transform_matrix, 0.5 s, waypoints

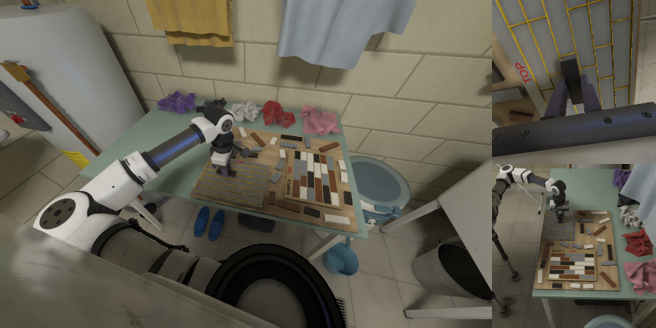R 592 217 834, 0 0 -100, -100 -8 0, 22. Base. Camera 244 24 1322, 62 20 -76, 31 -95 0
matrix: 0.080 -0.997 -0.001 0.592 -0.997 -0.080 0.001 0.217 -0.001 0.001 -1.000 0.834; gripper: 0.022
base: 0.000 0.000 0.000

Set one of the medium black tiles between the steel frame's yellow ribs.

matrix: 0.079 -0.997 -0.001 0.592 -0.997 -0.079 0.001 0.216 -0.001 0.001 -1.000 0.816; gripper: 0.037
